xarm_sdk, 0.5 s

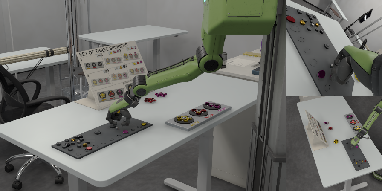R 412 -416 25, -6 -21 -98, 96 -28 0, 7, tips 18 31 107, 18 63 108, 7 44 74, -10 40 66. Camera 283 1114 668, 2 -95 -32, -100 -2 0
arm.set_servo_cartesian([411.8, -415.6, 25.5, -180.0, 12.6, 73.5])
arm.set_gripper_position(66)
arm.move_thumb(17.7, 31.2, 106.6)
arm.move_index(18.0, 63.3, 108.1)
arm.move_middle(6.6, 43.9, 73.8)
arm.move_ring(-9.9, 40.2, 65.8)

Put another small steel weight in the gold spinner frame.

arm.set_servo_cartesian([418.2, -418.0, 21.3, -179.9, 12.6, 73.4])
arm.set_gripper_position(71)
arm.move_thumb(17.8, 30.3, 106.9)
arm.move_index(18.3, 63.7, 108.0)
arm.move_middle(6.5, 43.9, 73.8)
arm.move_ring(-9.9, 40.2, 65.9)
